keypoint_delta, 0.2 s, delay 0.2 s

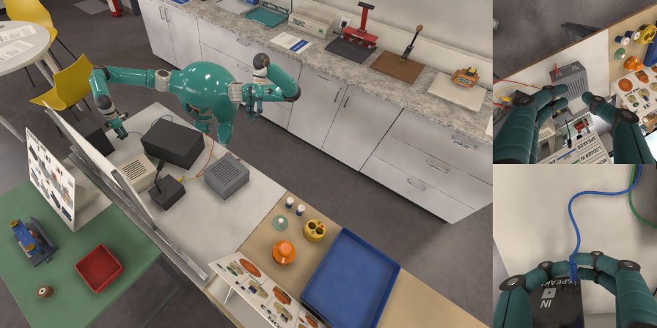R -661 1019 924, -1 100 -2, 77 -1 -64, 6, tips 0 -15 129, 12 6 130, -12 9 130. L 53 774 840, -11 88 -46, 45 -37 -81, 19, tips 0 19 145, 12 -18 146, -12 -17 146. Base. Camera 1931, 2 81 59, 100 -3 0

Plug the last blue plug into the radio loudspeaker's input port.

R460519523503500498494501504t500506496i500495497m500495497 L500500500500500500500500500t500500500i500500500m500500500 B500500500
